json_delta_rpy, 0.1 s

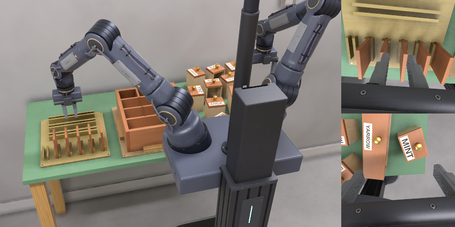R 320 -256 245, 0 0 -100, 1 -100 0, 110. L 355 564 158, 0 0 -100, -1 -100 0, 28. Base. Camera -1039 509 1147, 78 -21 -59, -26 -97 0

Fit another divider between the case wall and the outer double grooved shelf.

{"left": {"position": {"x": -10.1, "y": 19.9, "z": -2.0}}}
